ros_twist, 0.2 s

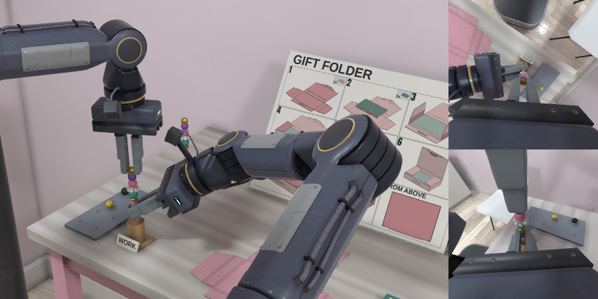R 476 132 70, -22 82 -53, 97 26 1, 9. L 475 133 159, 0 0 -100, -18 98 0, 12. Base. Camera -455 -413 717, 83 33 -44, 36 -93 -1

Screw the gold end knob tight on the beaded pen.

right_twist: {linear: {x: 0.000, y: 0.000, z: 0.000}, angular: {x: 0.00, y: 0.00, z: 0.00}}
right_gripper: {position: 0.000}
left_twist: {linear: {x: 0.001, y: 0.001, z: -0.005}, angular: {x: 0.02, y: 0.01, z: 0.00}}
left_gripper: {position: 0.000}
cmd_vel: {linear: {x: 0.000, y: 0.000}, angular: {z: 0.00}}
